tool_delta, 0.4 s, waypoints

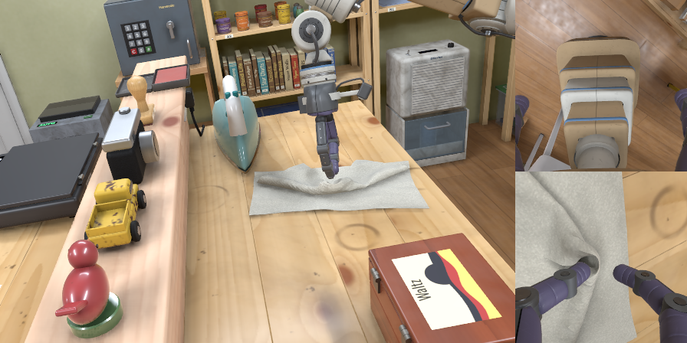R 75 417 759, 4 94 -34, -29 -32 -90, 20, tips 0 -18 146, 0 19 146. L 484 413 710, 0 100 0, -72 0 70, 126, tips 0 75 146, 0 -74 147. Camera 474, -6 47 88, 99 14 0

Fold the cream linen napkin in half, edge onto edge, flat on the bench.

R498490490499523527486t500507500i500493500 L499500500500500500500
